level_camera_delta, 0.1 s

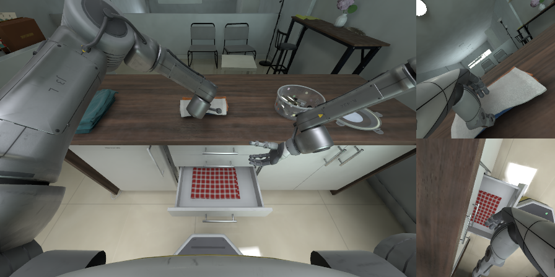R 197 504 368, -93 22 29, 21 98 -7, 98, tips 9 -6 134, 25 109 135, 7 108 135, -11 109 132. L -24 466 640, 0 90 44, 0 44 -90, 48, tips 13 -19 134, 24 -83 136, 6 -83 135, -11 -83 131. Base. Head 0 49. Camera 1379, 0 75 66, 100 0 0

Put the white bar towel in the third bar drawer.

R500500500500500500499t500500500i500499500m500500500r500500500 L500513503501500500501t499500500m500501500r500500500 B500500500 E500500
